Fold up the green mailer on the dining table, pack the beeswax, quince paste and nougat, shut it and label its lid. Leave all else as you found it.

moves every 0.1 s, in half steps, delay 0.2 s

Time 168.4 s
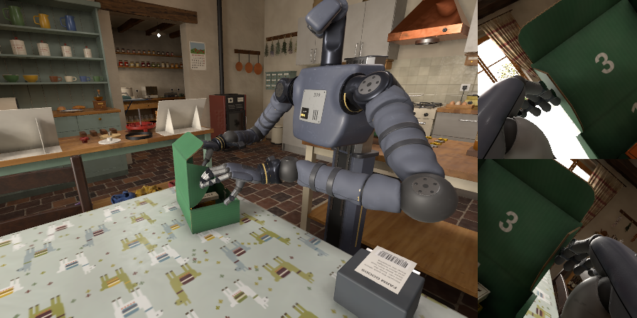C518 R454575470449570450449429451077t515501624i522593625m504593625r488594622l473595607e525568578 L483575409430571495571570506078t515500624i522407626m504407625r487406622l473405607e591554355

R456490523504496486500m500498500 L491490450508504488500t500492501i499504501m500502500
R474480503507494473500t500503500i499496500m500496500r500496500l500497501 L487480478516506478500t501481500i499510501m500505500r500504500l500503501
R483474495509494467500t500509501i499495501m500497500 L484476489522508473500t501468498i499517501m500509500
R485474496508492465500t500504500m500497500r500497500l500498501 L486474492522508473500t500501499i500502499m500504500r500504500l499502501
R487476494508492465500t500507500i500495500r500497500l500498501 L486474492522508473500i500497499l499500500
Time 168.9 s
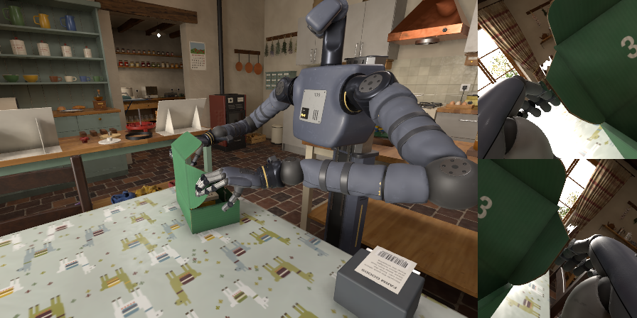C518 R445573477458576450444435448074t515502624i521591625m504591625r488592622l473593608e515554585 L482574396436577501577564508069t515493625i521410626m504409625r487408622l473409608e595543349

R485476494508492465500t500515499i500491500m500495500r500496500l500496501 L487476494522508471500t499514500i500497499m500501500r500505500l499502500
R485474494507492467500t500503500i501500500m500499500 L485476494522508471500t500505500i500500499m500501500r500503500l499499499
R483474493507494467500t500513499i500494500m500494500r500496500l500496500 L485476494522508473500t500499500i500503500m500503500r500504500l500501499
R486474492508492465500t500494500i500501500m500497500 L485476494522508473500t500492500i500503500r500502500l500499499
R488474491508492465500t500496500i500498500m500496500r500496500l500497500 L485478494522506471500t500497500i500503500m500503500r500503500l500498499
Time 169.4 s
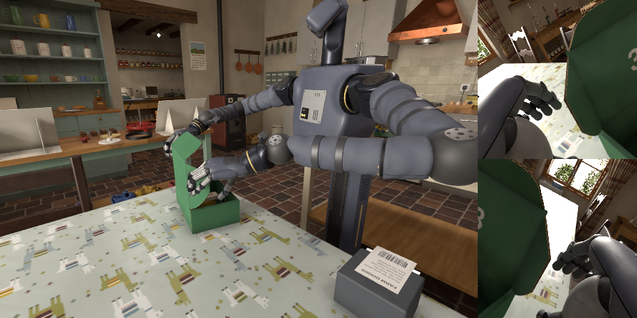C518 R441568476487588454431459440053t515516624i521582626m504586625r488587622l473588609e501534584 L478568395458589521591540512062t515491624i521415625m504414625r487414622l473415610e589530345

R486476490508492465500m500498500l500498500 L485478494522506471500t500492500i500505500l499500499e467460499
R486478490508492465500t499500500i500497500m500496500r500496500l500496500 L485478494522508471500t501482497i500511499m500506499r500504500l499501498e464466503
R485476488506492464500t500508500m500498500l500497500 L481478495522508473500t500497500i500502500m500501500l499499498
R484478483506492469500t500502500m500498500 L477480500521508475500t500504500m500502500l499500499
R485486471505496481500t501511499i500494499m500496499e470492450 L469486508515506483500l499499499
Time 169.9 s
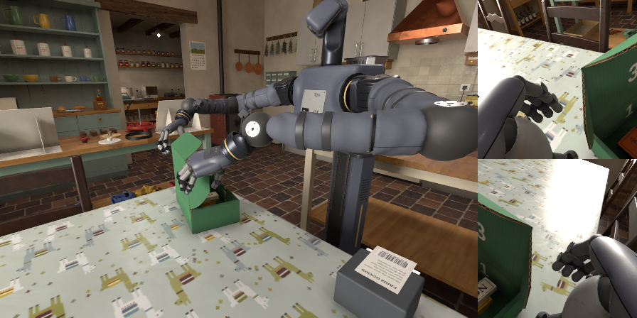C518 R439562474519590461427487433054t515512624i521581626m504582625r488582622l473584609e492530575 L475562394484590540599513511047t515482624i521421625m504418625r487418622l473418611e581519344

R488494461503498490500t500497500i500500499m500499500e478494459 L465492515506502491500
R493498473i500501500e486496474 L476498512
hold
hold
hold
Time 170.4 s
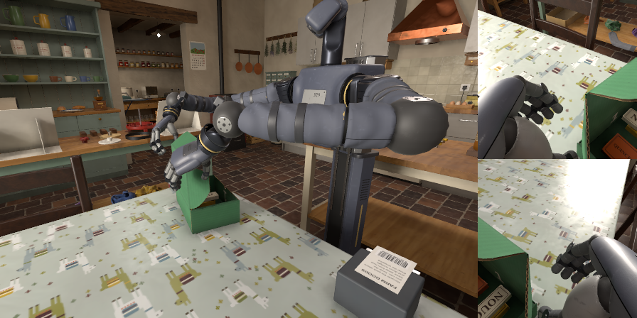C518 R436558467536586465429501430046t515517624i521578625m504579625r488580622l473582609e485528564 L468558396498586550600498508050t515485624i521421625m504420625r487420622l472418609e570518347

hold
hold
L500502500
hold
hold
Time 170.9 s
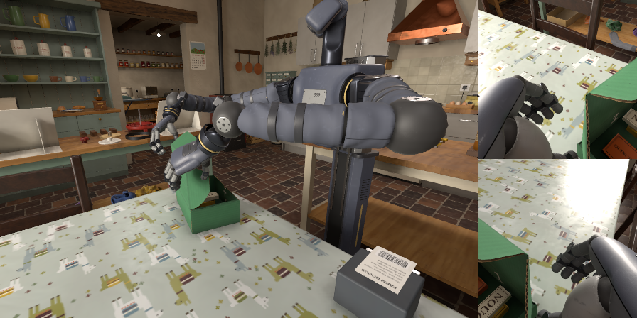C518 R436558467536587465429501430050t515514624i521579625m504579625r488580622l473582609e485528564 L468558396498587550600498508050t515486624i521421625m504420625r487420622l472418609e570518347

R500500500
hold
L500500500
R506500493499500502500 L497498510499500502500
R514500479499502504500 L491498525501502504500
R520500470 L486498536501502504500
R519500468 L486498536
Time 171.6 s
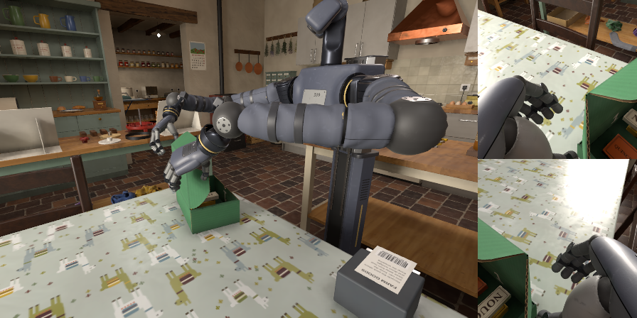C518 R436558467535587465429500430050t515514624i521579625m504579625r488580622l473582609e485528564 L468559397497587550600499508050t515486624i521421625m504420625r487420622l472418609e570518348

R517498469 L490498530
R518500474 L494498529
R520500479 L497500528
R519500484 L499500527
R519500491t502501500 L505500520
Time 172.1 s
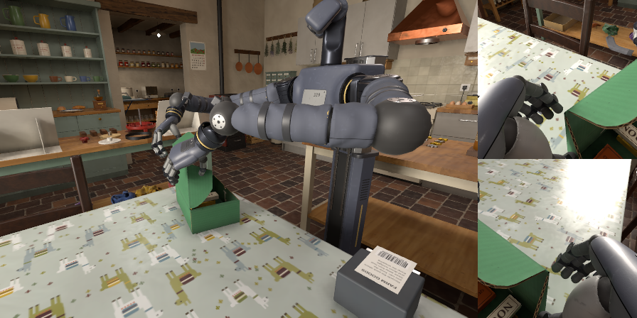C518 R441558459534587464428499431051t514513624i521579625m504579625r488580622l473582609e483529561 L465558405496586550600500507051t514486624i521421625m504420625r487420622l472418609e565518349

R521500499t503501500 L513500514
R525504509496500507500 L522504512496500507500t503499501
R531508515490500520500t504501500 L531510515490500520500t504499501e533498486
R535514518486500527500 L537514518486500529500
R535516516485500531500t504501500 L537516518485500531500
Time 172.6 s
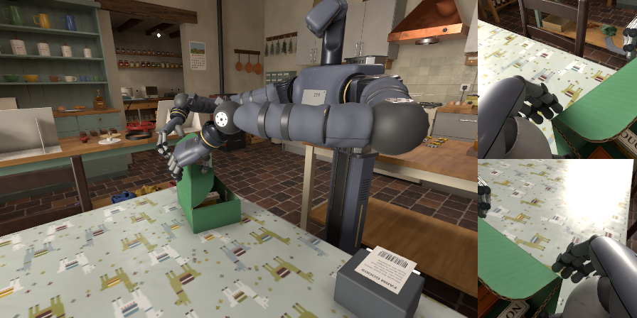C518 R446559458532587463428497430051t513514624i521579625m504579625r488580622l473582609e484530563 L467559410494587549600502507051t513486624i521421625m504420625r487420622l472418609e566519349

R534520513485500531500 L533520517485500531500t503499500
R532522513485500531500 L529522514487500532500
R529524514483500531500 L529524514485500531500
R529526514483500531500 L529526514485500531500
R528528512486500529500t501500501 L525528513485500531500i500502500
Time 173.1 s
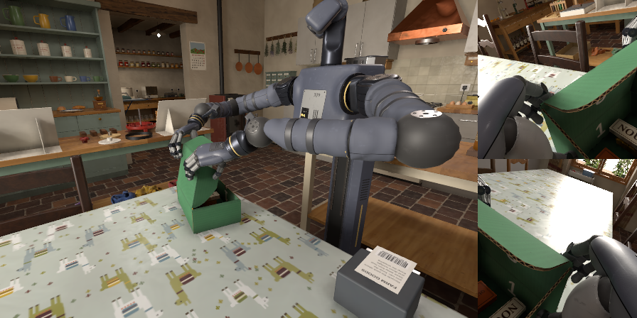C518 R453563461507588452433469432050t516515624i521580626m504579625r488580622l473582609e494533576 L475563413470587538595531505051t516486625i521419625m504420625r487420622l472418609e577525346

R524530511486500529500 L524530513485500531500t501500500
R520532510485500531500t500500501 L521532508485498531500i500503500
R518534511485500531500 L520536503485498531500
R516536511485502531500t500501500 L520536503485500531500e549566526
R512536509485502531500i500498500 L517536505485500531500e547566533
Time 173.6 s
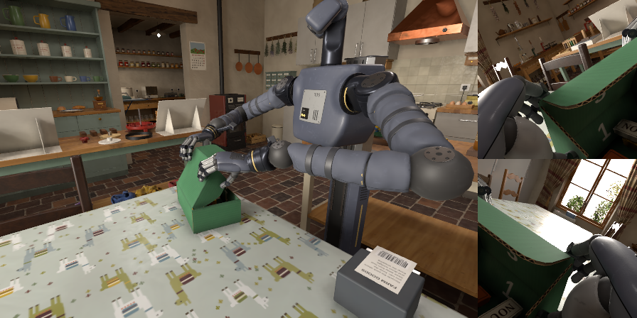C518 R460570464483579441447442438051t516514625i521580626m504579625r488580622l473582609e506544584 L481569416445579527582557499051t516486625i521419625m504420625r487420622l472418609e587541349

R508532508489502524500t500501499 L512532503489500526500t500500499i500503500e537556531
R501520504495502511500 Le520532518
L497510497497498503500i500504500
Lt500499500i500503501
Ri500498500 Li500503501
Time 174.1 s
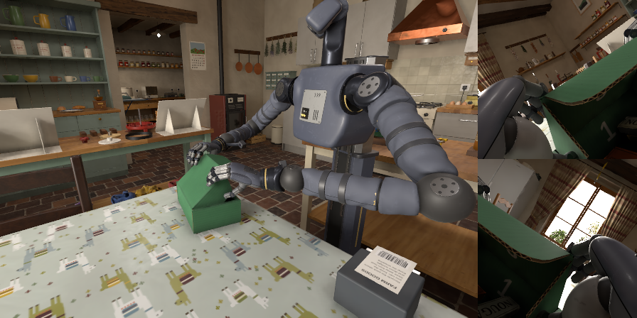C518 R463576466467567433461426445051t515514624i521580626m504579625r488580622l473582609e521561584 L485576417428567521567574492052t516487624i521420625m504420625r487420622l472418609e598555355

hold
Rt500502500i500498499 Lt500498501
hold
R496496505t500501500l500501500 Li500503499
R484482527505504495500 L500500500
